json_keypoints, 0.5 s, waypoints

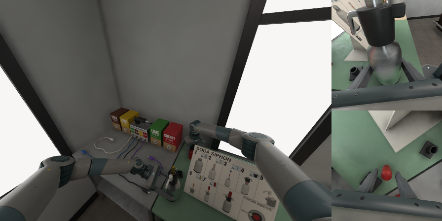R 736 -233 62, -1 0 -100, -27 96 0, 58. L 488 -64 58, -27 -83 -50, -95 31 0, 85. Base. Camera 149 -4 777, 87 -4 -49, -5 -100 0
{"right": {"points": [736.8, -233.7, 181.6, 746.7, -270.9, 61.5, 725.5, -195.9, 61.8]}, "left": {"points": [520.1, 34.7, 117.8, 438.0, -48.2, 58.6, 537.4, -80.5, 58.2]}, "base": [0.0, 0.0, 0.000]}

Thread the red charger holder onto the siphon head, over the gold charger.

{"right": {"points": [736.1, -234.2, 171.7, 746.7, -271.5, 51.7, 725.5, -196.5, 51.8]}, "left": {"points": [519.8, 34.3, 118.1, 442.6, -50.2, 58.6, 532.4, -79.4, 58.5]}, "base": [0.0, 0.1, 0.000]}
